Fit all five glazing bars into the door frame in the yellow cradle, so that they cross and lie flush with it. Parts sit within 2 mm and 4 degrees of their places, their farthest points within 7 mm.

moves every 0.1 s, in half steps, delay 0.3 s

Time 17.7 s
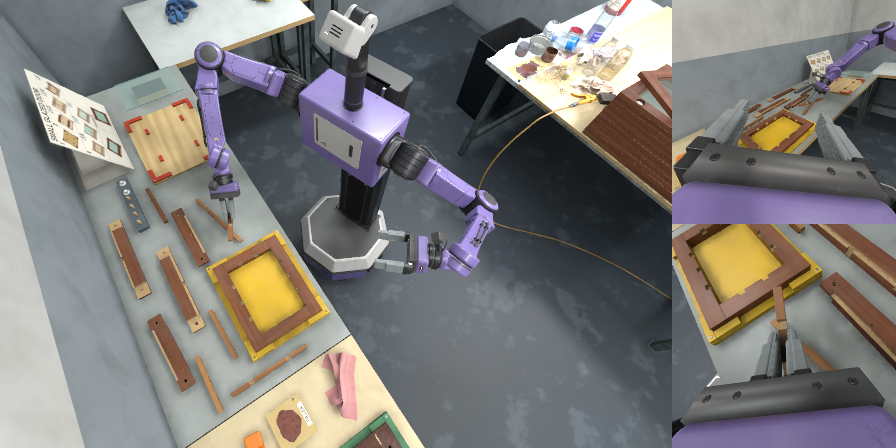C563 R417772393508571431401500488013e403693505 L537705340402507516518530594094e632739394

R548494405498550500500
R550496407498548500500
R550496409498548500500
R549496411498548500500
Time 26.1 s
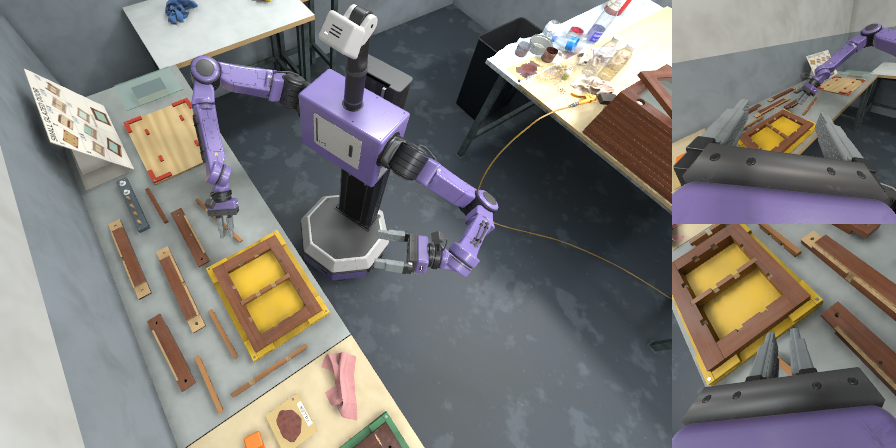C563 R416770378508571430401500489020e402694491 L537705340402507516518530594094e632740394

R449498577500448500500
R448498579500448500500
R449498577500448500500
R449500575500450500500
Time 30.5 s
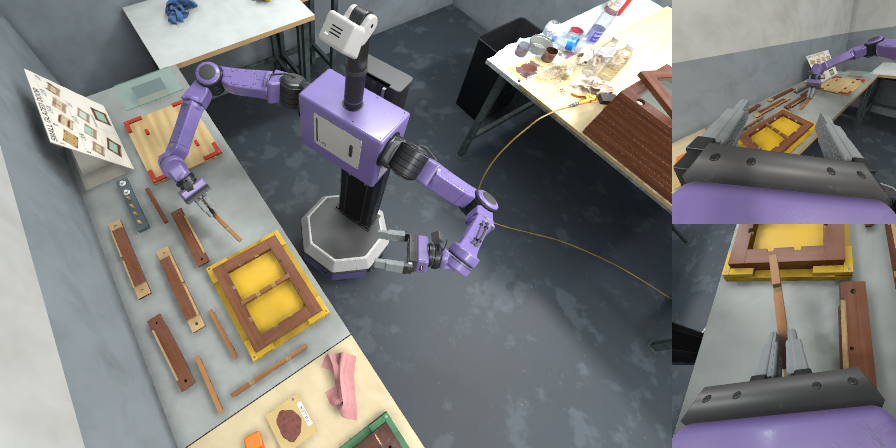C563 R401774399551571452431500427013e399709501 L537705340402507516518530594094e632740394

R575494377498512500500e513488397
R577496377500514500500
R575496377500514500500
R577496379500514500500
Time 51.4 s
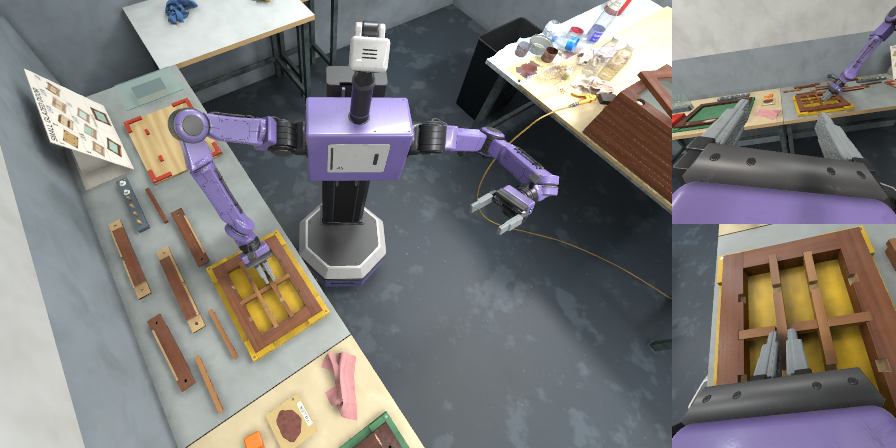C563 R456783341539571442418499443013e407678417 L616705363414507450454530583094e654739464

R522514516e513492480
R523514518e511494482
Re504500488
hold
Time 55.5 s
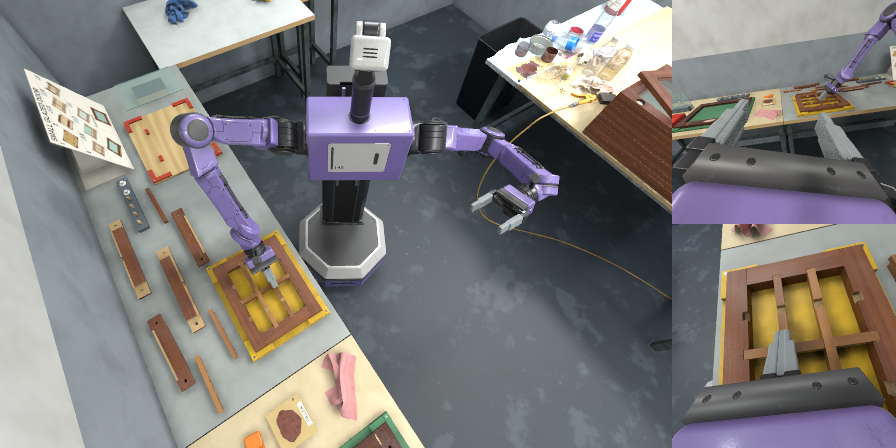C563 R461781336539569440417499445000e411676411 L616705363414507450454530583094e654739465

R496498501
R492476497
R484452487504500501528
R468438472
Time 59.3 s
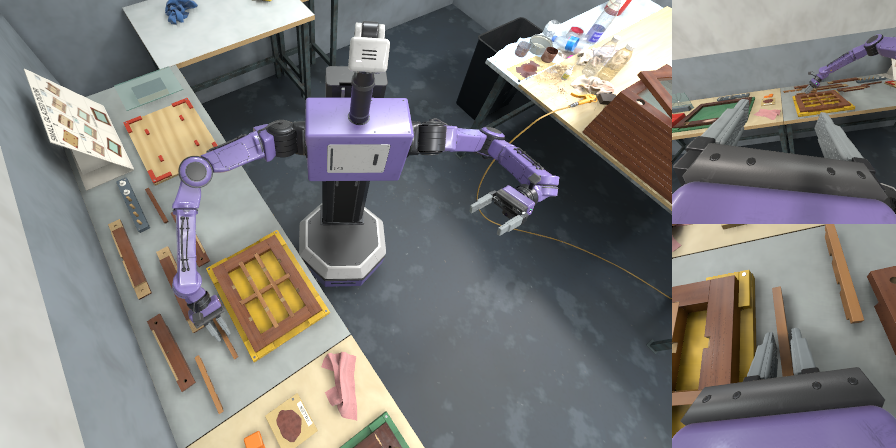C563 R422788296541571442419500442013e406708400 L615705362414507450454530583094e654739464

hold
R500490500
R500476500
R502452502
R503434505500504500500e490466525
R506426511500510500500e488454535
R509432518502520500500e487452540
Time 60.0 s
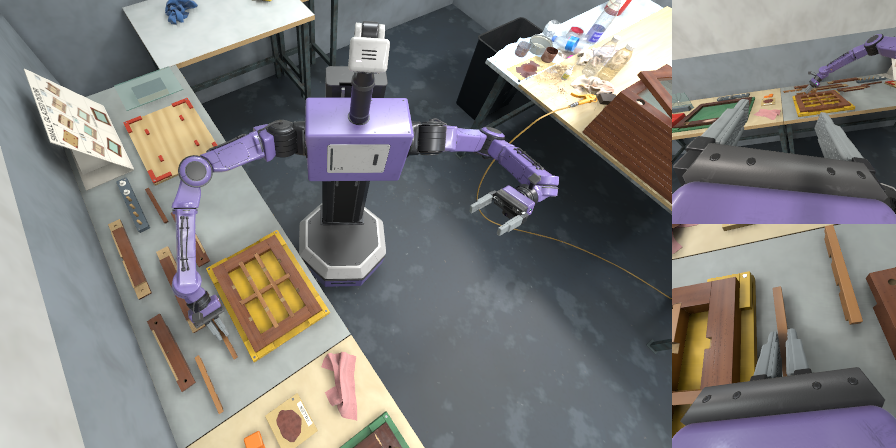C563 R422787296541571442419500442013e405707400 L615705362414507450454530583094e654739464

R515452529502530500500e493440539
R520472536500538500500e507424532
R523488544500544500500e528402513
R522494548500548498500
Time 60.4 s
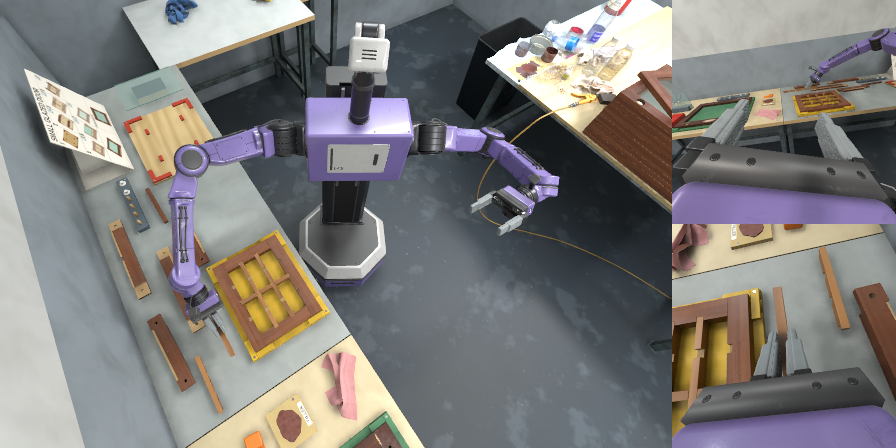C563 R422776297538571440416500446013e404700405 L615705362414507450454530583094e654739464

R520496550500550498500
R518496552500550500500
R516496551500550502500e603398465
R516496551502550502500e605414465
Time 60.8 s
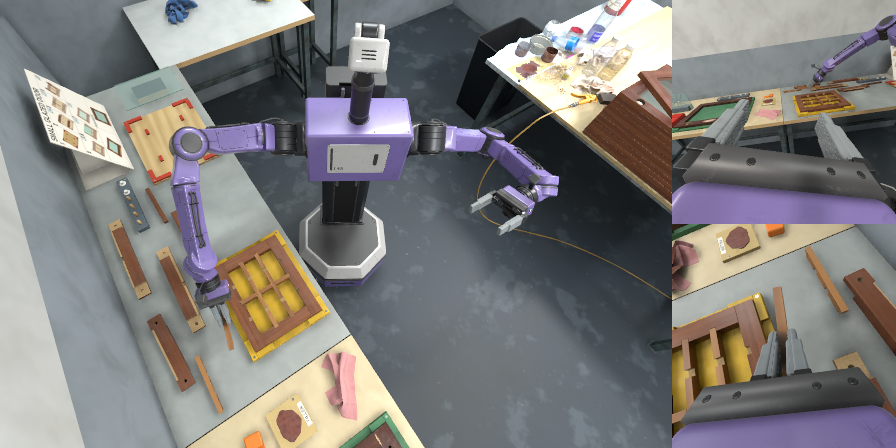C563 R426772304523571433405500468013e407685409 L615705362414507450454530583094e654739464

R518498552502550500500e607430467
R519500554502550500500e609442468
R519500554500550500500e602454472
R521498554500550502500e597462478
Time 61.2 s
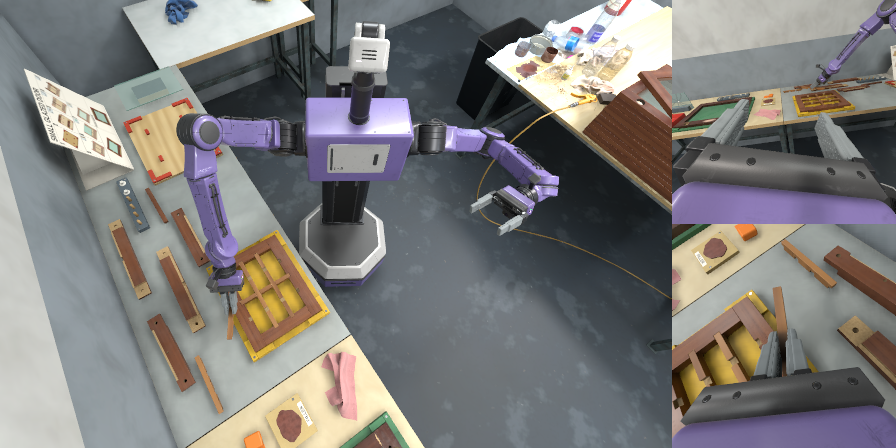C563 R429771312503570429400500496013e422668404 L615705362414507450454530583094e654739464

R521498554502550502500e598468482
R521498556502550500500e592474485
R521498558502550500500e583480491
R521498556500548500500e578484495
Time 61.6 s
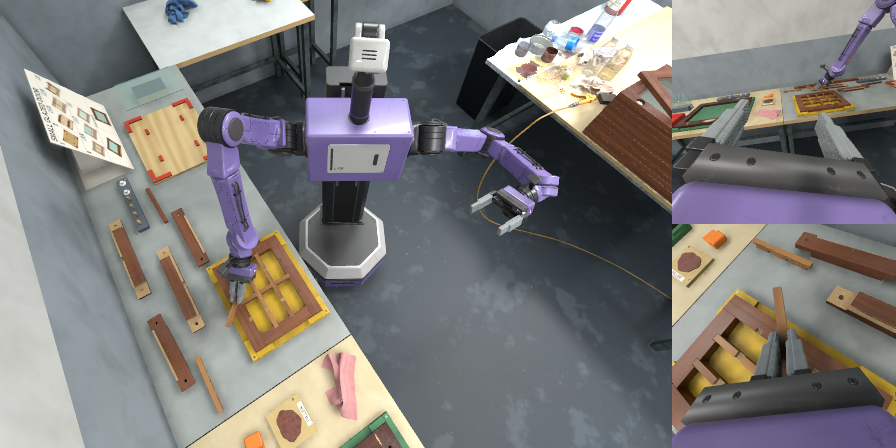C563 R433771321482570431403501526013e439659400 L615705362414507450454530583094e654739464

R523498557500548500500
R523498557500548500500
R523500557502548500500
R523502557502548500500
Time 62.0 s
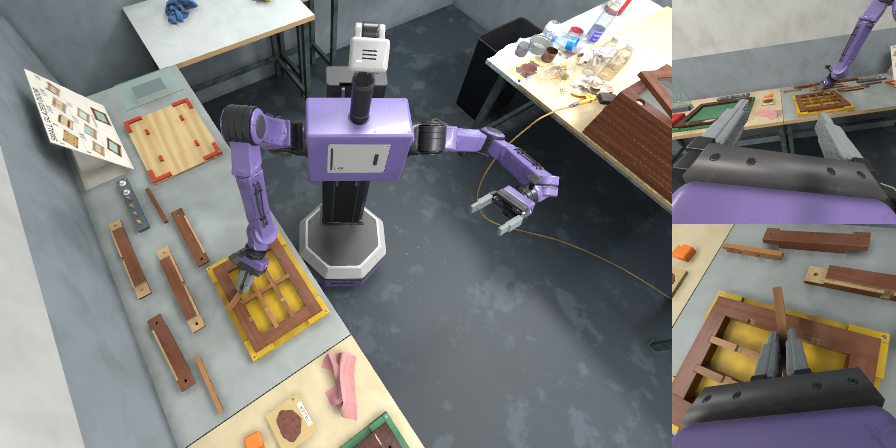C563 R436770331463571440415500552013e454655398 L615705362414507450454530583094e654739464

R518512548502542500500
R514524539500532500500
R508536524500520500500
R504542513500512500500e514528464
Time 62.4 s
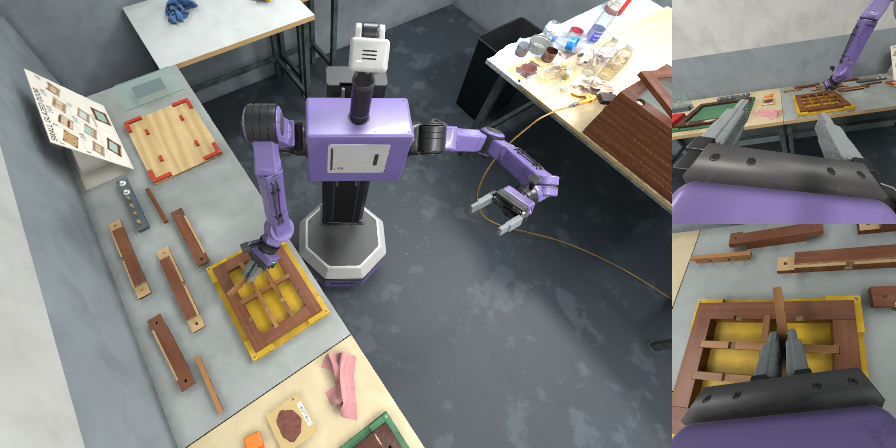C563 R440770340448571452432500574013e466654398 L615705362414507450454530583094e654739464

R503538505e512526467
R502530502e508520475
R502518500e502512486
R500510500e501506492
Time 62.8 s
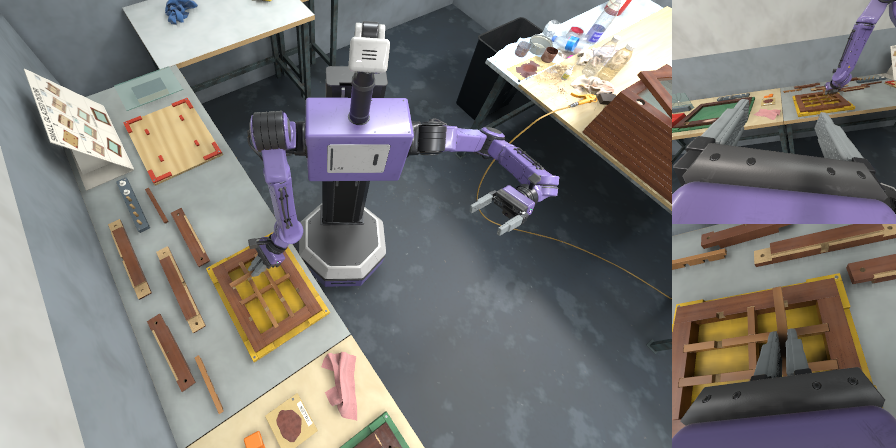C563 R442775345441571461444500583013e469657394 L615705362414507450454530583094e654739464

hold
hold
hold
R498506500
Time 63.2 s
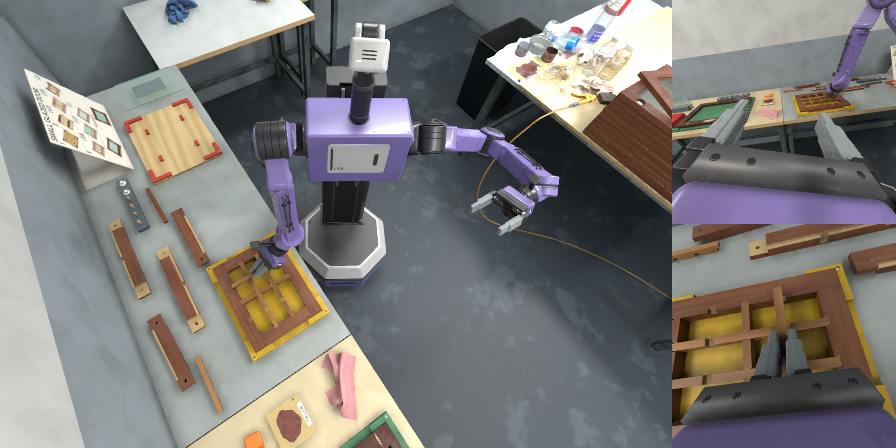C563 R442779346441571461445500584013e470660391 L615705362414507450454530583094e654739464

R498512502
R498522502
R500526502500500498500
R500524500
R498520502
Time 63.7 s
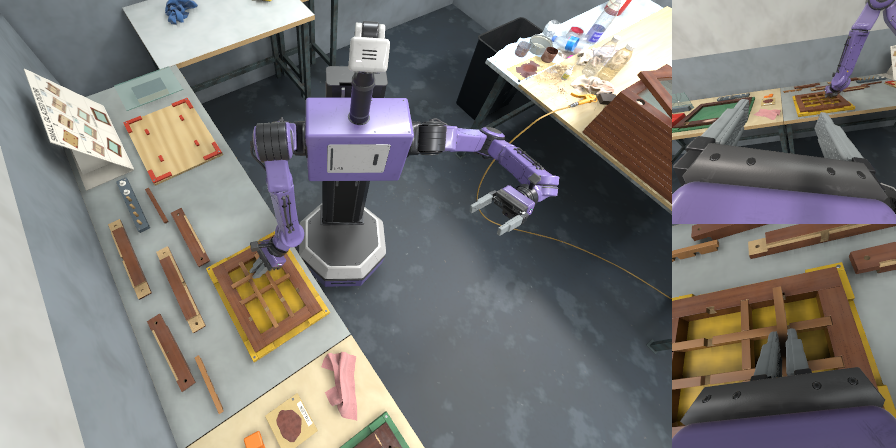C563 R442780346441571461445500584013e470661390 L615705362414507450454530583094e654739464

R495518507
R489518514
R487516520
R484514524
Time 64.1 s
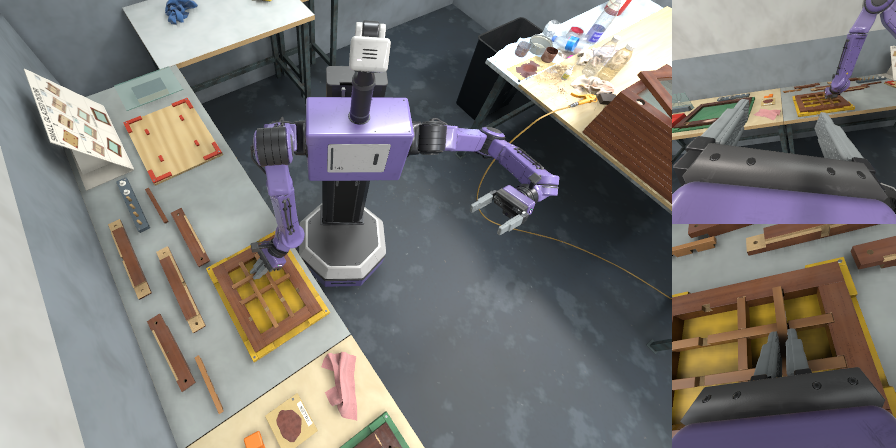C563 R442782346441570460445501584013e470663388 L616705363414507450454530583094e654739464

hold
R485510520
hold
L493496503
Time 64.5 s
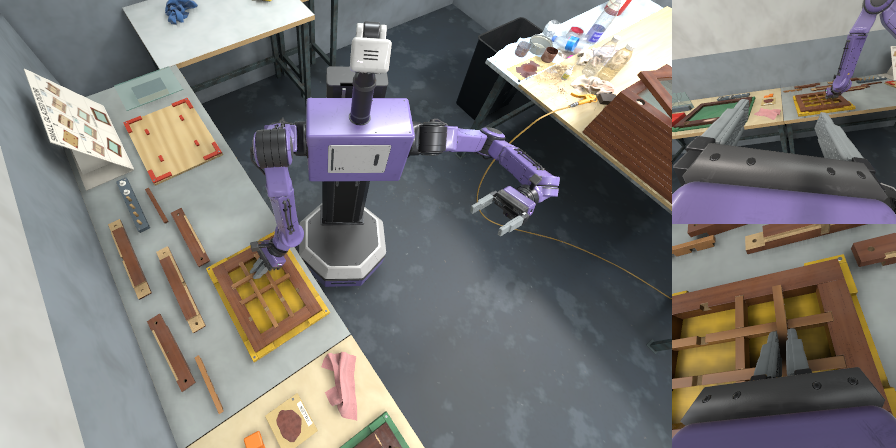C563 R442783346442570459444502583013e469663387 L616706362414507450454530583094e654739465

hold
hold
R492506509504502501511
R498506502
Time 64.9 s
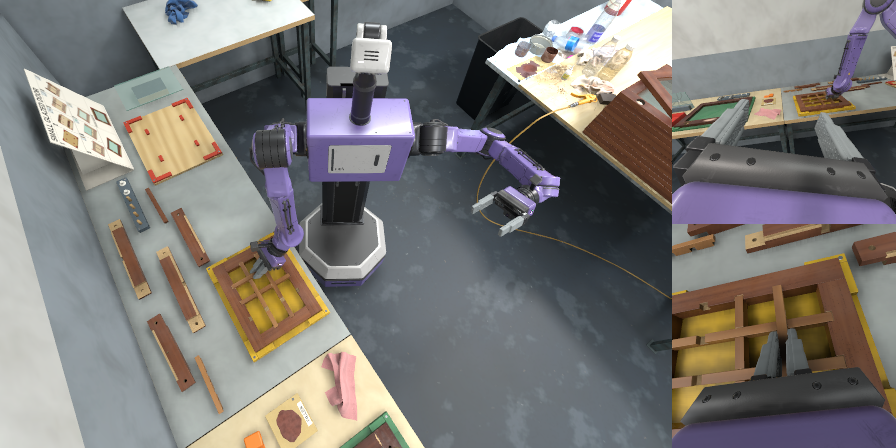C563 R442783346442570459444502583013e469663387 L616706362414507450454530583094e654739465

R502502490e515504496
R504496490502500502500e514500500 L500500502
R505476493502498502500e507482517
R505456497e500466535 L504502501
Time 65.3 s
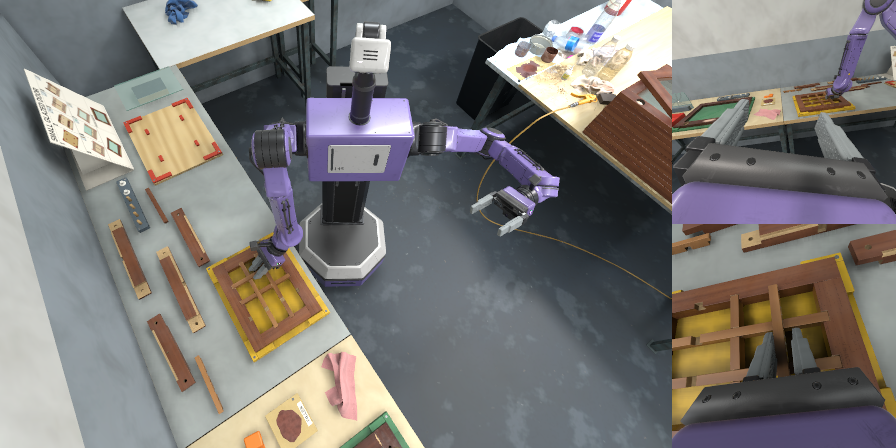C563 R441784348442571460445502584025e469663387 L615705362414507450454530583094e654739464

R502458500
R500474500500500500476
R500492498
R500504498
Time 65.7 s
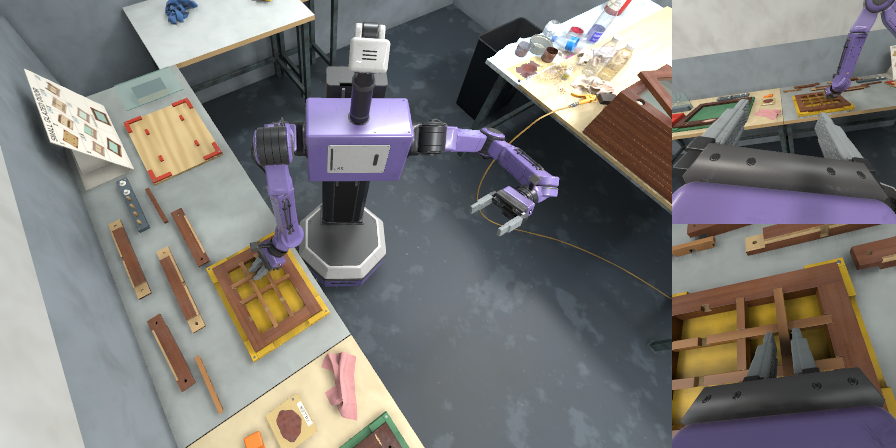C563 R442781346441571461445500583024e470661390 L615705362414507450454530584094e654739464

R498512500 L498500498
R498518502
R498522502
R500524502
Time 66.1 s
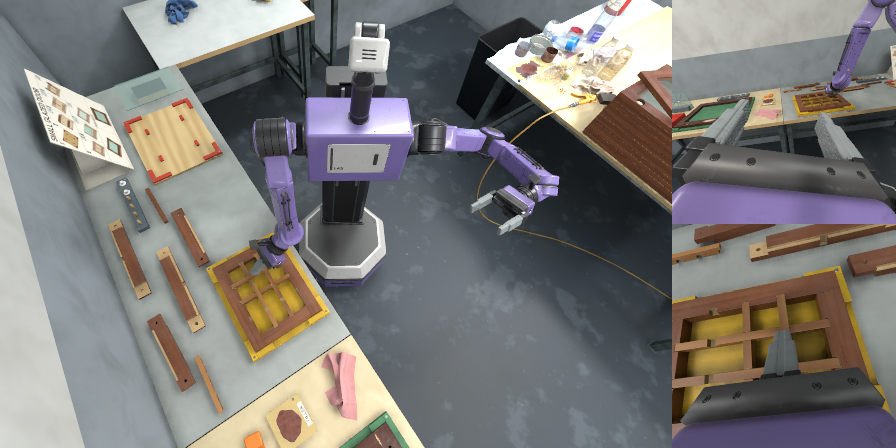C563 R442778346441571461445500583000e470659392 L615705362414507450454530583094e654739465

R500524500
R500522500
hold
R498522500
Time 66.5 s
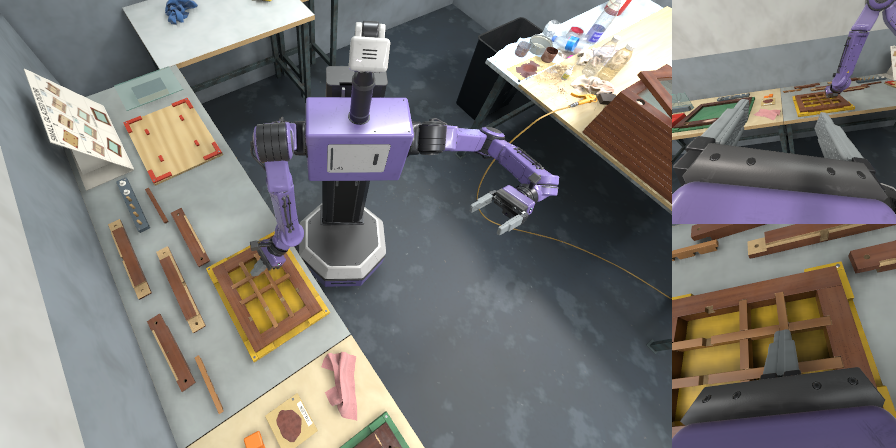C563 R442781346441570460445500583000e470661389 L615705363414507450454530583094e654739465

hold
hold
R498512500
R498500500
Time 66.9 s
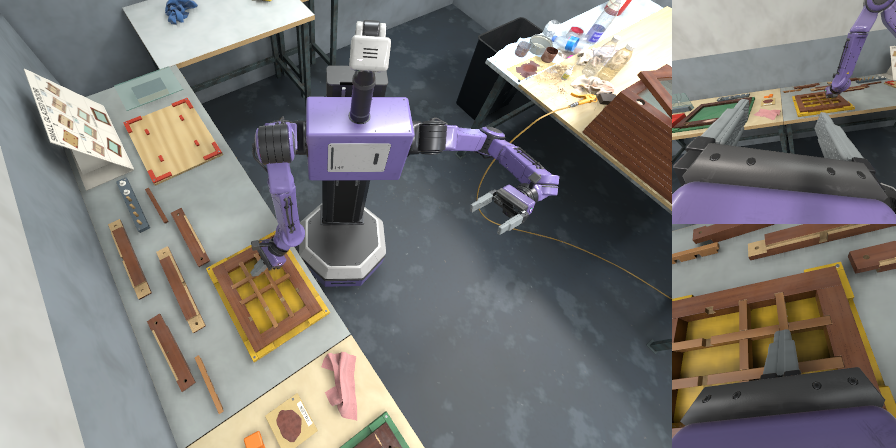C563 R442781346440569460445501584000e471662388 L616705363414507450454530583094e654739465

R492478497505496497500
R485456491503492496528e487462542
R468442485500484498500
R453444476500474498500
R433460466500464500500
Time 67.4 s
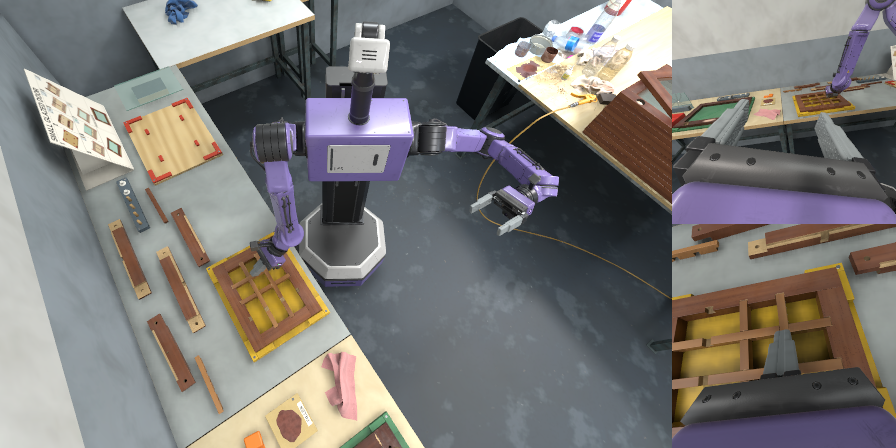C563 R441779346441570460444500583000e470661390 L615705362414507450454530583094e654739464

R420476456500456500500
R412488455500454500500
R410490455500452500500
R410490455498452500500e369516545
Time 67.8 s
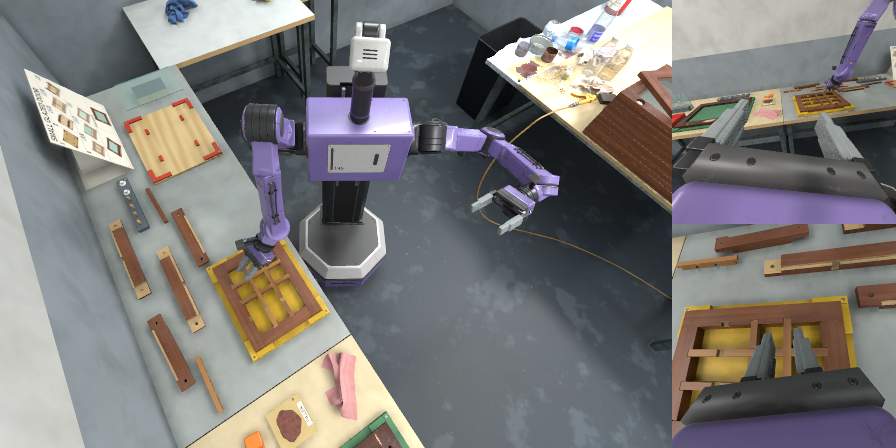C563 R433770341449571452432500573028e464654398 L616705363414507450454530583094e654739464

R412490457498450500500
R412490457500450500500
R412490457500450502500
R412490457500450502500
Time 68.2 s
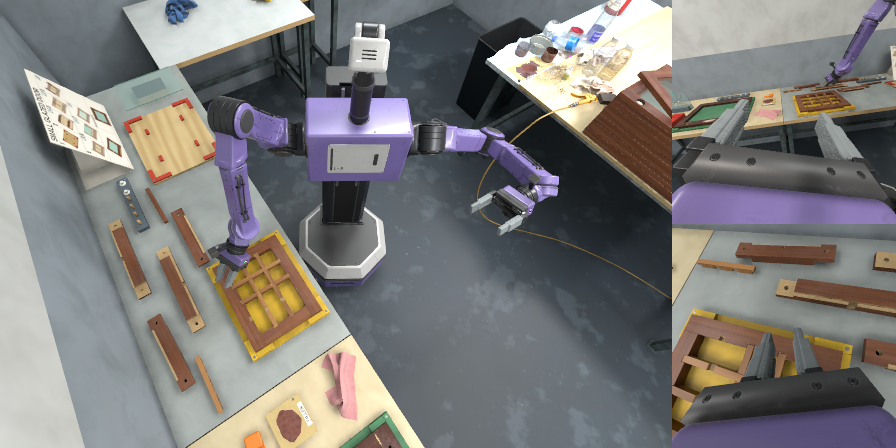C563 R418769333464571439414501551028e444654403 L615705362414507450454530583094e654739464

R412490459498450502500
R412490459498452500500
R411492461500452500500e408594552
R411492461500452500500e428594529
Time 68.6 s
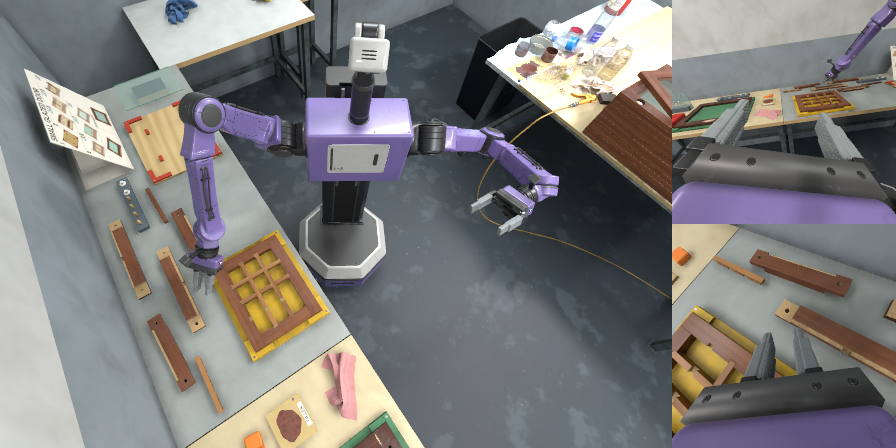C563 R403767325483571432403500524028e422661414 L615705362414507450454530583094e654739464

R416490460500452500500
R423490463498454500500
R430492470498460500500
R444494481500470500500
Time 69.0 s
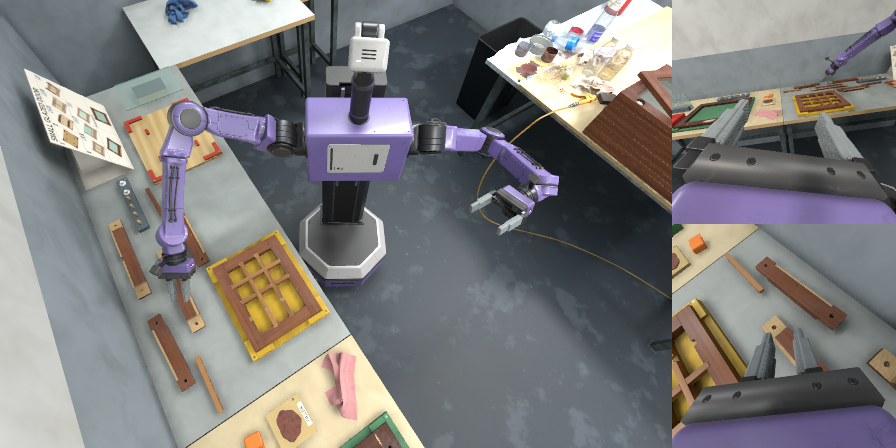C563 R388766318503571430400500496028e406677423 L615705363414507450454530583094e654739464

R460494487500480500500
R479496494
R490498496
hold
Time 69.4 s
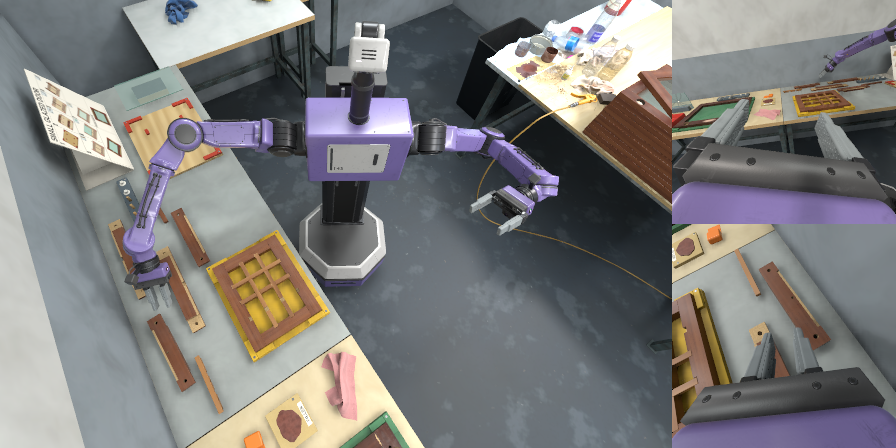C563 R377764313519571432404501474028e400691421 L615705362414507450454530583094e654739465

hold
R500500500 L500500500
hold
B501500505
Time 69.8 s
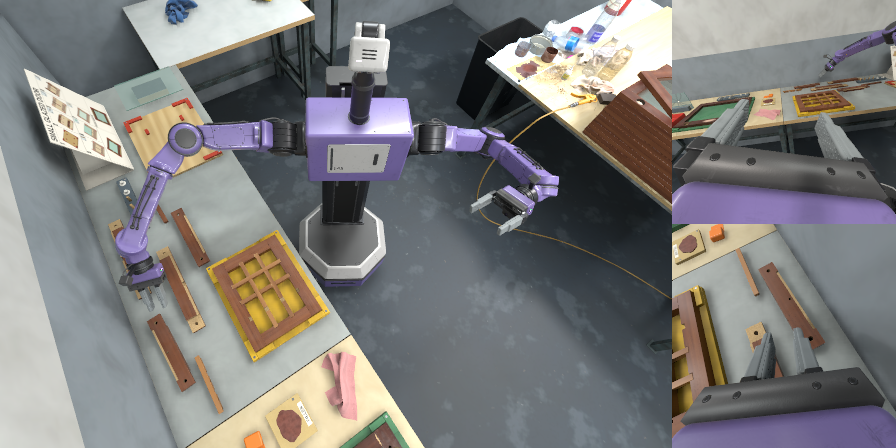C563 R375764313521571433404501471028e399694419 L615705362414507450454530583094e654739465

B503500518
R502500498 L502500500 B507500536
R505500497 B510500553
R507500495 L506502499 B512501563
B512501565
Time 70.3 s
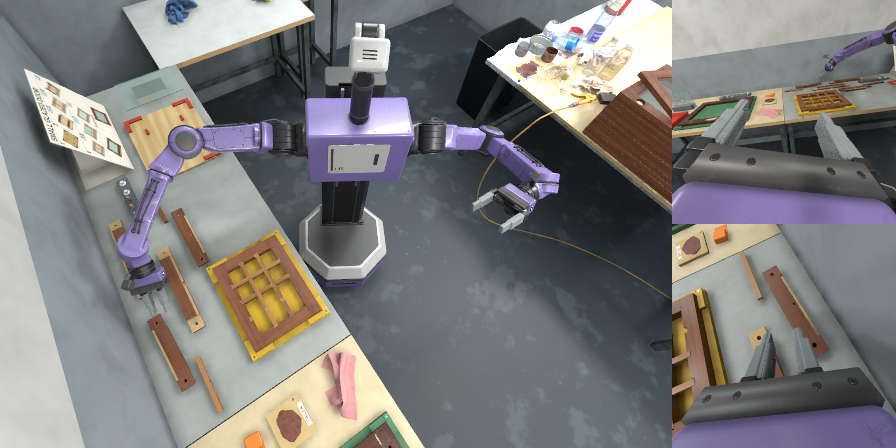C563 R380764307523571433405501468028e400694417 L618705365415507447451530582094e654739466

B511501558
B509500545
R496500501 B506500529
L496500499
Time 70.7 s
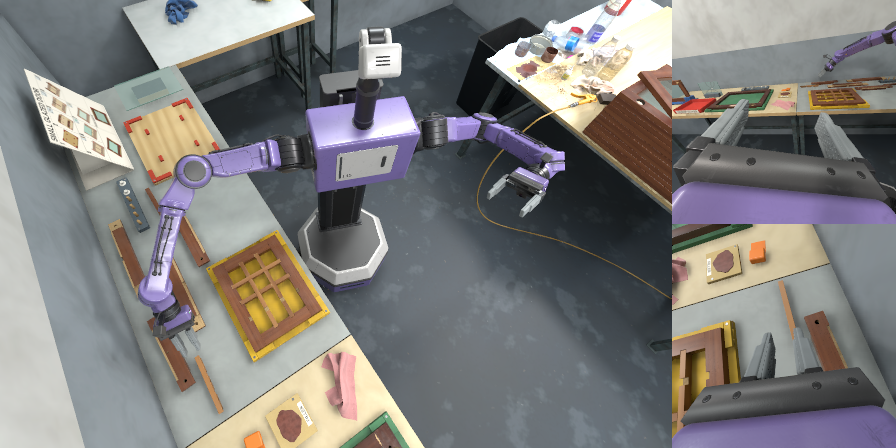C563 R411764278535571439413501451028e410694391 L635705377426507433437530572094e651739483

R493500503 L496500497
hold
L498498500
hold
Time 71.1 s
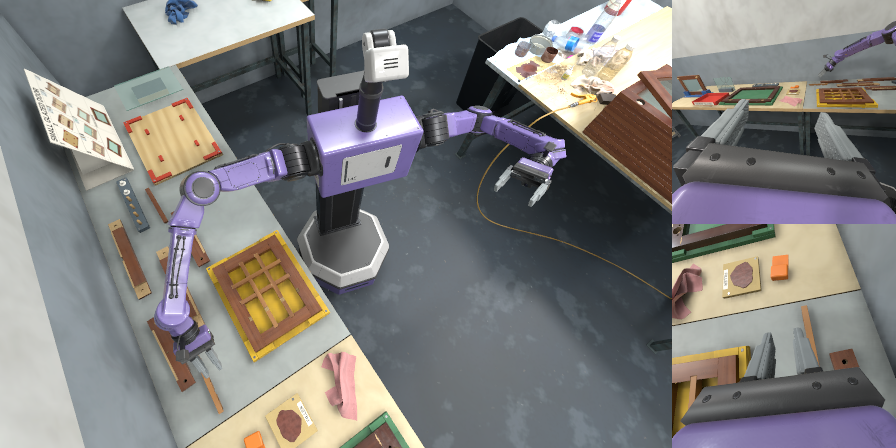C563 R424764268539571441416500445028e417694377 L641705383431507428432530567094e649739492

hold
hold
hold
R492504497
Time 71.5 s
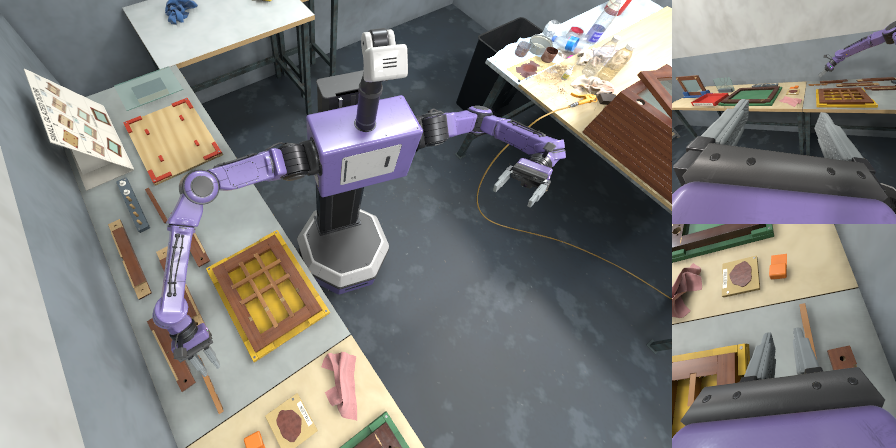C563 R423764269539571441416500445028e417694378 L640705383431507428432530567094e649739492

R485508491
R471518481
R460528473
R456540470
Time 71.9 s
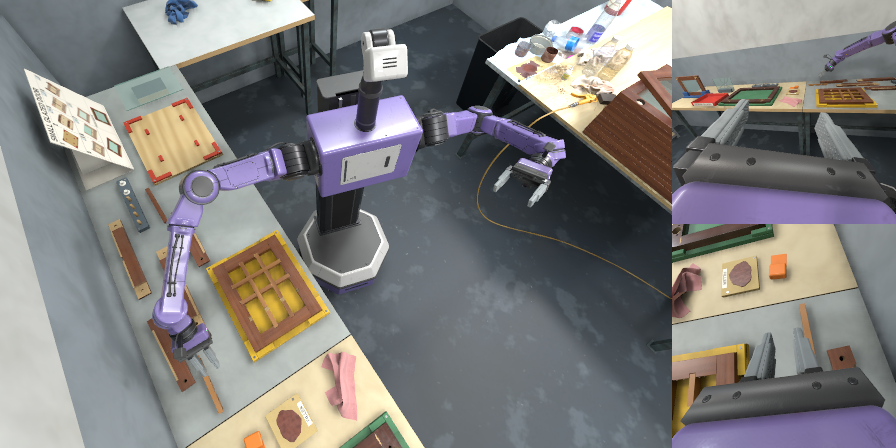C563 R423764269539571441416500446028e417694378 L640705383431507428433530567094e649739492

R462548471
R478550476498500500500
R491548482
R500538490
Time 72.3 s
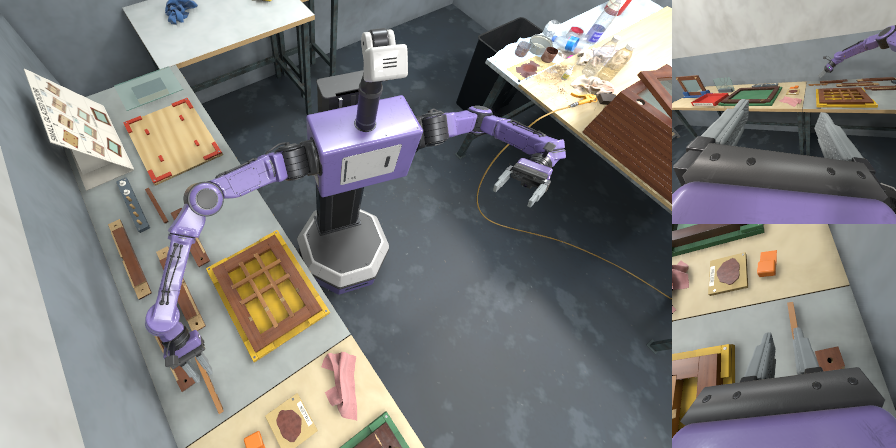C563 R417769264539571441416501445028e419700372 L640705383431507428433530567094e649739492

R503526494
R503514496
hold
hold
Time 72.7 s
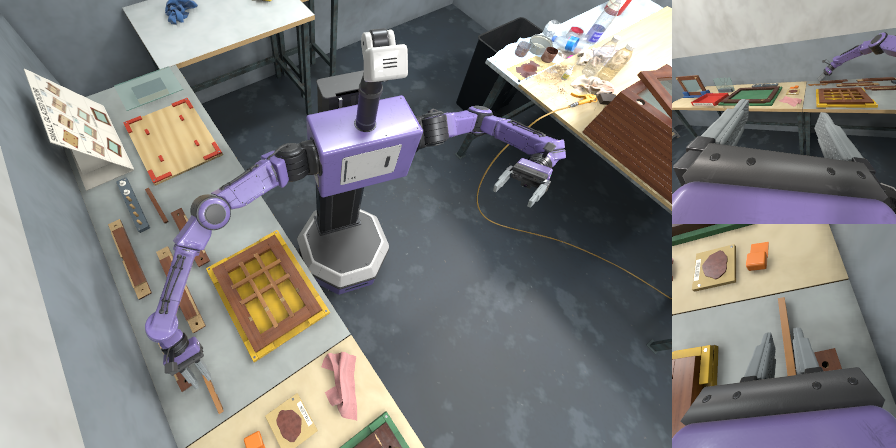C563 R415777261539571441416501445028e423707366 L640705383431507428432530567094e649739492

hold
R500506498
R503514496
R505530493
R506540489
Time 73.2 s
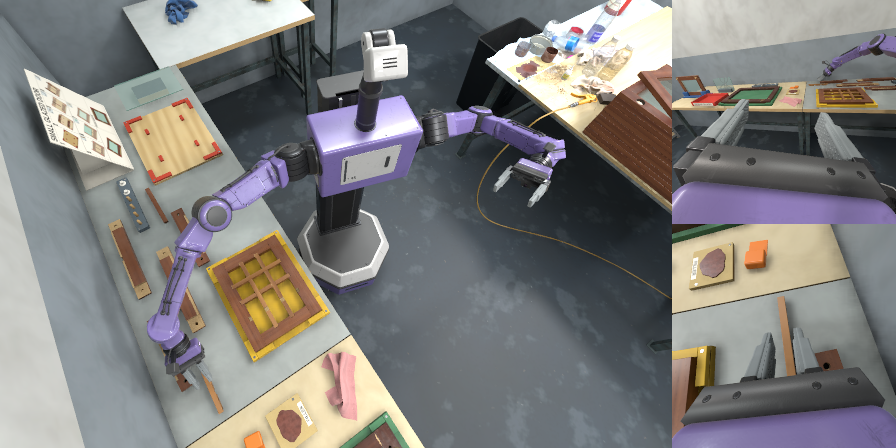C563 R415778261539571441416500445028e423708365 L640705383431507428433530567094e649739492

R506546489
R506542489
R503532492500502502500
R503518496
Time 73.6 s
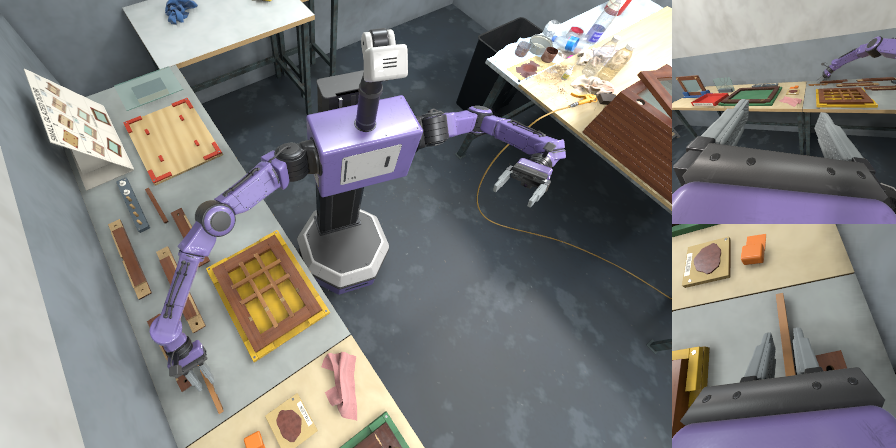C563 R416783260539571441416500445028e425711363 L640705383431507428433530567094e649739492

hold
hold
hold
R500502500500500500472
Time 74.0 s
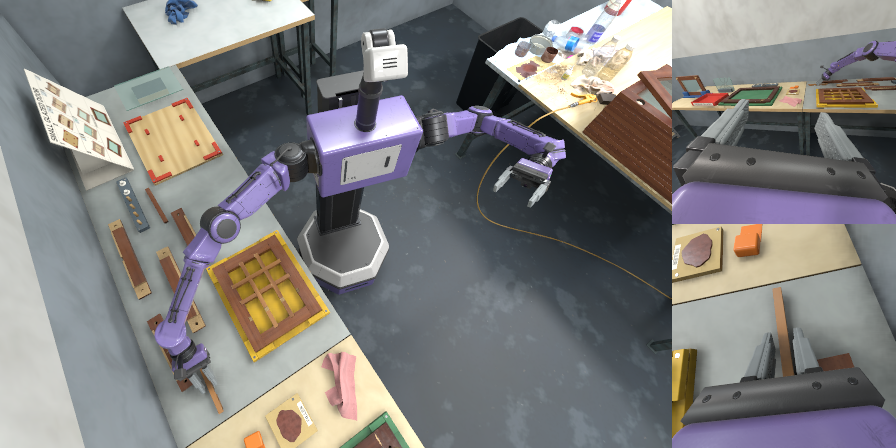C563 R417788258538571441416500446028e428715361 L640705383431507428433530567094e649739492

hold
R500500500
hold
hold
hold
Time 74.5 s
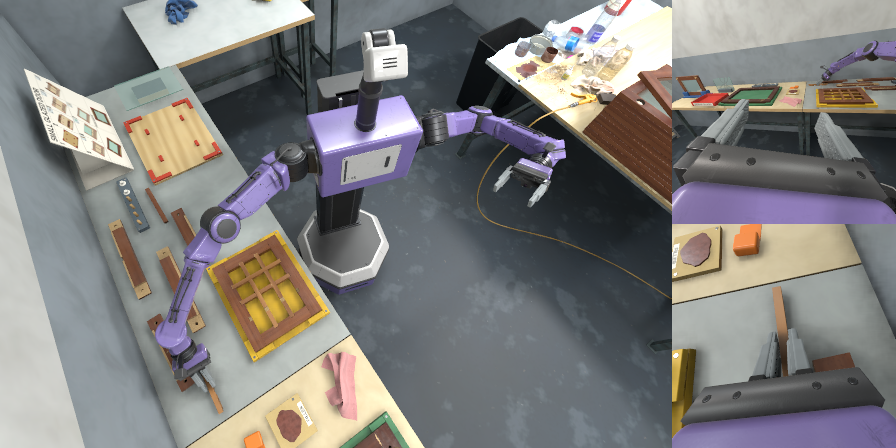C563 R417788258538571441416500446013e428715361 L640705383431507428433530567094e649739492

R500490500
R500476500
R502452502
R503434505500502500500
R510426514500510500500
R518432523500518500500
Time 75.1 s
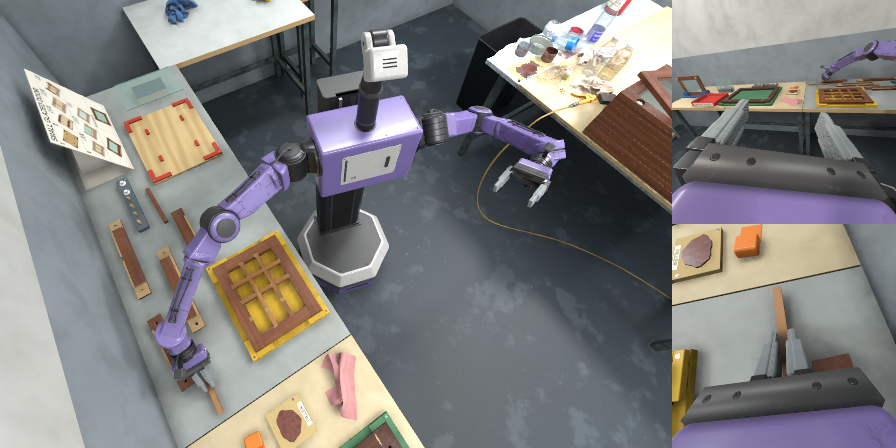C563 R417787258538571441416500446013e428714361 L640705383431507428433530567094e649739492

R529452535500528500500
R537470543500534500500
R544484550500540498500
R545490556500544498500
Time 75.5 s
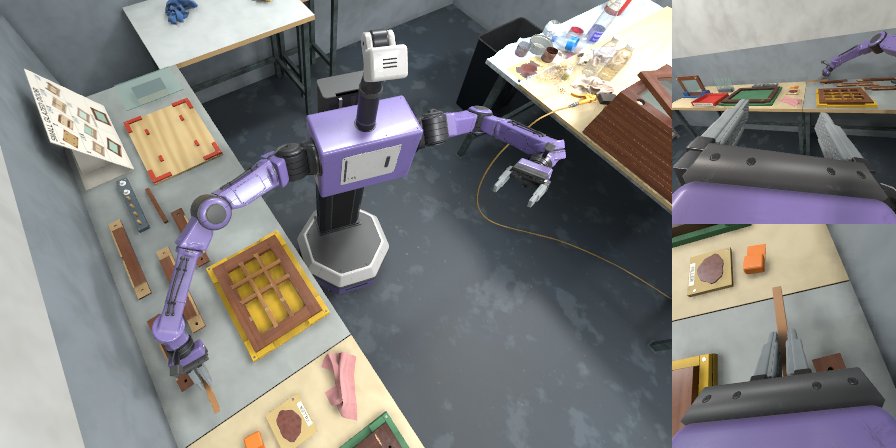C563 R418776260535571439413499450013e423703367 L640705383431507428433530567094e649739492

R544494562500548498500
R544496564500548500500
R544498564502548500500
R544498564502548500500
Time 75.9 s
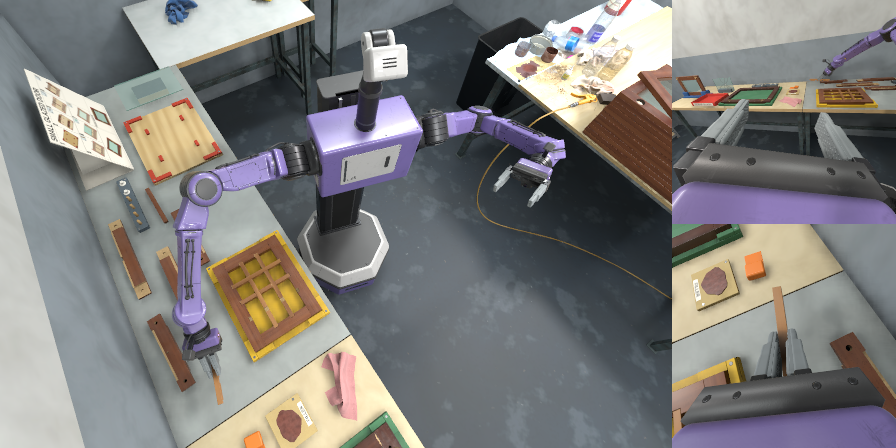C563 R425772268521571432405500470013e420689376 L640705383431507428433530567094e649739492

R544498564502550500500e590420481
R544498564500550500500e599428478
R546498564500548500500e608436475
R546498564500548500500e609446478
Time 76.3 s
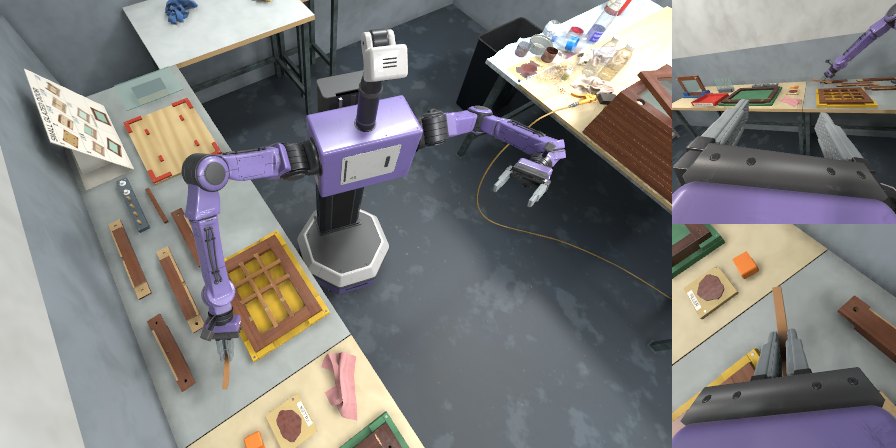C563 R432771278502571429400500498013e428674377 L640705383431507428433530567094e649739492

R546498566502548500500e613454480
R546498566502548500500e612462484
R545498568502548502500e611470488
R547498569502548502500e607476493
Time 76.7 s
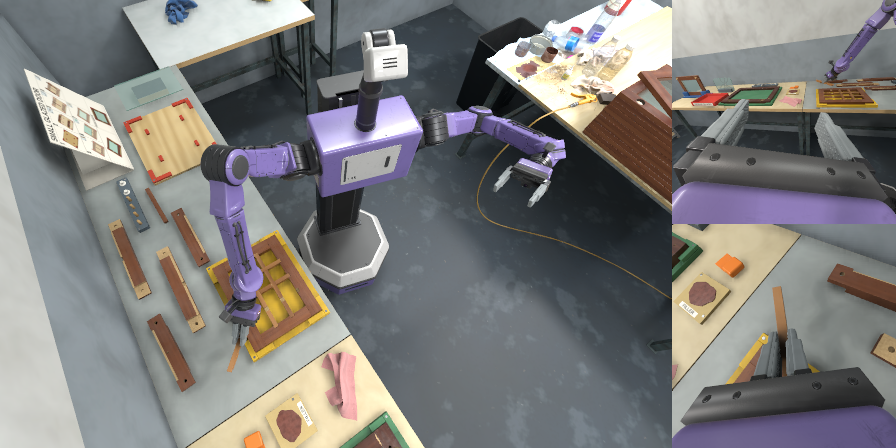C563 R440771289482570431403501526013e445662374 L640705383431507428433530567094e649739492

R547498569502548500500e600482498
R549498569500548500500e588486505
R548500567500548500500e574492506
R546502566502546500500e560498504
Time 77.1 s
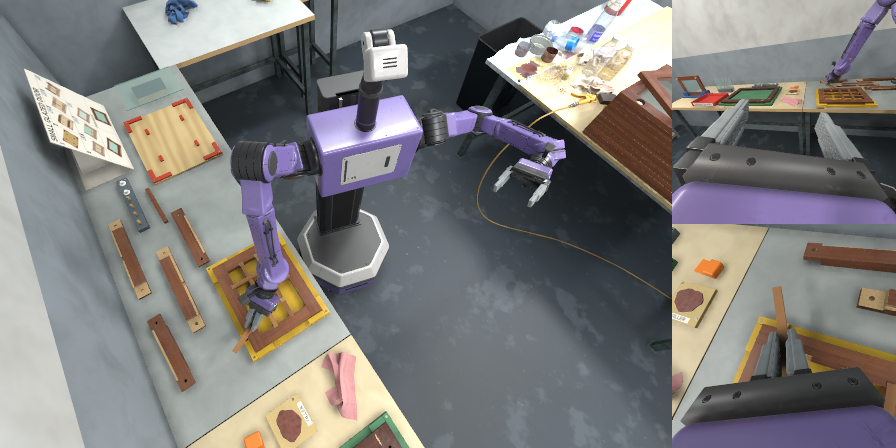C563 R447770301463570439415500552013e464656372 L640705383431507428433530567094e649739492

R541512558502540498500e543504495
R535522544502532498500
R524534528500520498500
R512542514500512500500
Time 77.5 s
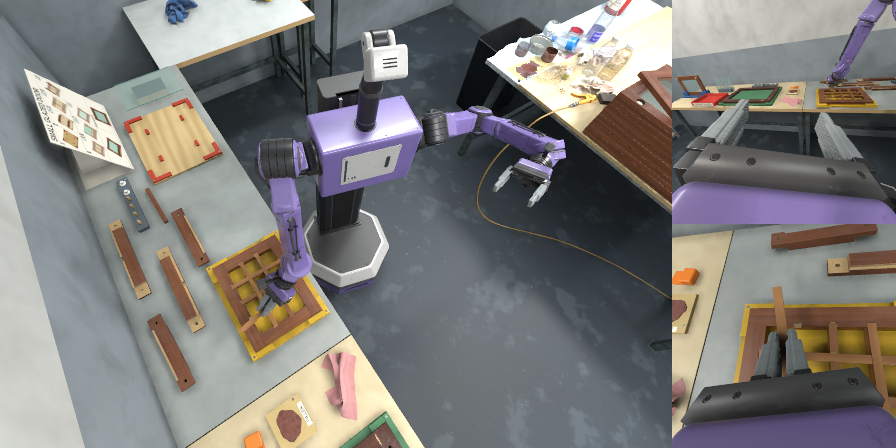C563 R455770313447570452433500574013e477655373 L640705383431507428432530567094e649739492

R505540505
R502532500
R502518500
R500510500
